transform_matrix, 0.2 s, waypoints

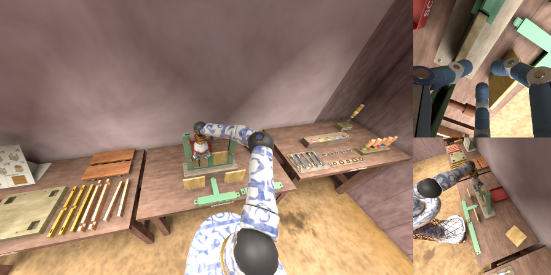R 606 67 222, 5 0 -100, -100 0 -5, 26, tips 0 -22 145, 18 10 145, -18 11 145. Base. Head -10 43. Camera 22 136 942, 72 -13 -68, -18 -98 0
matrix: 0.003 -0.999 0.046 0.606 -1.000 -0.003 -0.003 0.067 0.003 -0.046 -0.999 0.222; gripper: 0.026; thumb: 0.000 -0.022 0.145; index: 0.018 0.010 0.145; middle: -0.018 0.011 0.145
base: 0.000 0.000 0.000
head: -0.178 0.750

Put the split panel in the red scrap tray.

matrix: 0.004 -1.000 0.007 0.630 -1.000 -0.004 -0.009 0.067 0.009 -0.007 -1.000 0.219; gripper: 0.029; thumb: 0.000 -0.025 0.147; index: 0.022 0.013 0.147; middle: -0.022 0.012 0.147
